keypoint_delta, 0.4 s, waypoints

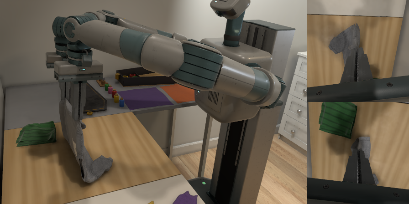R -314 464 1015, -7 100 -3, 91 8 40, 4. L -207 418 780, -8 100 -4, -83 -9 -56, 4. Base. Camera 1423, 2 42 91, 100 -6 0

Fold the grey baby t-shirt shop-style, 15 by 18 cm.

R528505513501501500493500496 L539504517496500499488500494 B500500500
